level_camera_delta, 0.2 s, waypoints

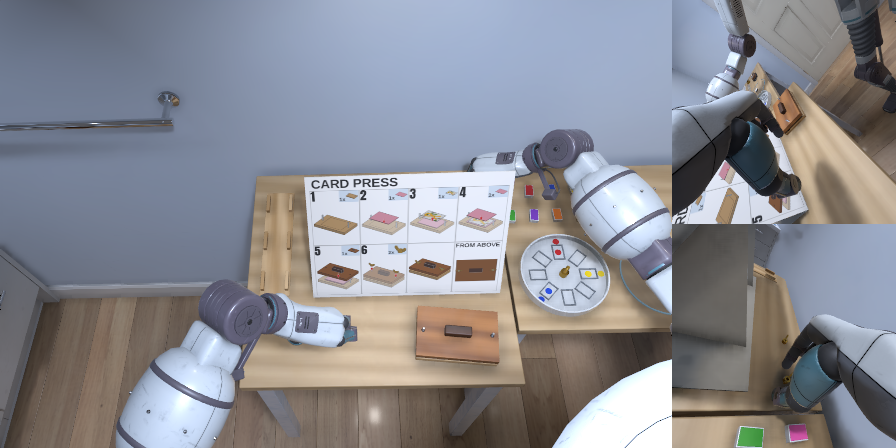R 298 1157 740, -10 99 1, -92 -10 37, 21, tips 21 29 153, 22 87 155, 9 54 93. L -66 1014 358, 6 94 35, -99 2 10, 48, tips 21 -11 153, 22 -105 155, 9 -54 93. Base. Camera 1991, -4 87 50, 100 4 0

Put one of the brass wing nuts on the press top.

R500510500499500500501t500500500i500500500m500500500 L500500500t500501500i500500500m500500499 B500500500
